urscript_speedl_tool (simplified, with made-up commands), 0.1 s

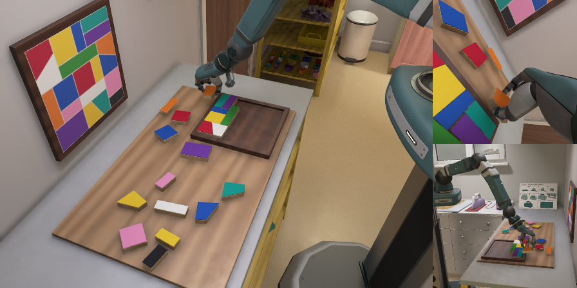R -22 673 1036, 10 95 30, -94 0 33, 21, tips 16 21 124, 15 70 125, 6 45 64. Base. Camera 746, 0 66 75, 100 0 0

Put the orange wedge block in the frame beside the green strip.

speedl(in_tool([-0.034, -0.258, 0.004, 0.18, 0.21, 0.51]), a=5)
rq_move(237)
set_thumb([0.000, 0.000, 0.000])
set_index([0.000, 0.000, 0.000])
set_middle([0.000, 0.000, 0.000])
set_base([0.000, 0.000, 0.00])
